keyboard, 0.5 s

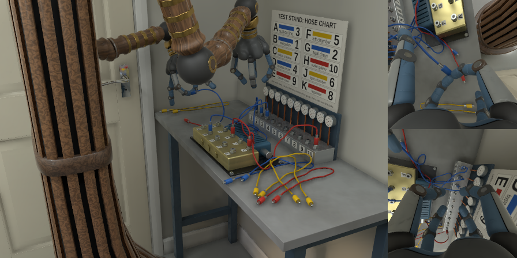R 220 415 1508, 15 96 23, 98 -12 -17, 54, tips 0 -36 179, 37 0 179, 1 38 179, -36 0 179. L -25 506 1612, 32 90 -31, -61 -6 -79, 0, tips 0 8 160, 124 0 174, 0 -9 160, -116 0 177. Camera 1485, -1 38 93, 100 3 0

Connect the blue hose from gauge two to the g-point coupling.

R> a51 r46 s30 i9 q18 l2 x1 L> d47 r47 s55 k8 e12 l13
